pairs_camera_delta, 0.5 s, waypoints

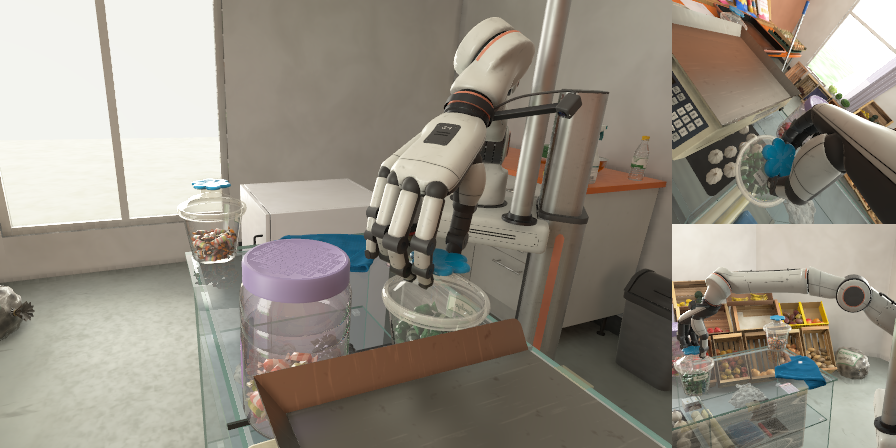R 131 52 578, -2 95 33, -70 22 -68, 52, tips 21 28 176, 29 100 178, 5 101 178, -18 95 173, -39 125 155. Camera 391, 4 -95 -32

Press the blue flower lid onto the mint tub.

position x=+0 y=+25 z=+10 rotation rx=-0.1 ry=-0.2 rz=+0.5 grip=-17 thumb thumb_x=+1 thumb_y=+18 thumb_z=-3 index index_x=+0 index_y=-12 index_z=-2 middle middle_x=+0 middle_y=-6 middle_z=-1 ring ring_x=+0 ring_y=+0 ring_z=+0 little little_x=+0 little_y=+0 little_z=+0
